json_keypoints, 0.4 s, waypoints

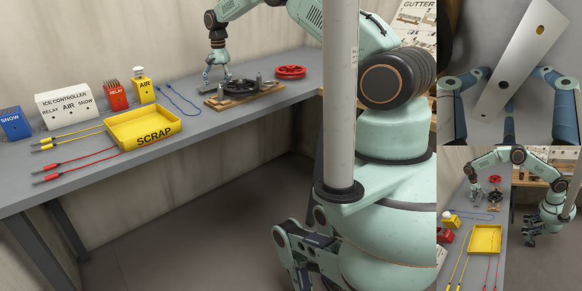R 613 118 818, -1 1 -100, 99 15 0, 85, tips 0 -50 147, 44 25 147, -44 25 147. Base. Camera -373 559 1180, 78 -32 -53, -42 -90 -8
{"arm": {"points": [613.6, 117.1, 938.1, 561.2, 110.2, 818.4, 664.7, 125.9, 817.8], "thumb": [0.0, -50.3, 146.8], "index": [43.7, 25.3, 146.8], "middle": [-43.5, 25.2, 146.7]}, "base": [0.0, 0.0, 0.000]}

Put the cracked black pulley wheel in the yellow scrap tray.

{"arm": {"points": [613.7, 117.1, 948.1, 569.3, 111.4, 828.3, 656.8, 124.7, 827.9], "thumb": [0.0, -38.3, 146.8], "index": [33.7, 19.3, 146.8], "middle": [-33.6, 19.3, 146.7]}, "base": [-0.1, 0.0, 0.000]}
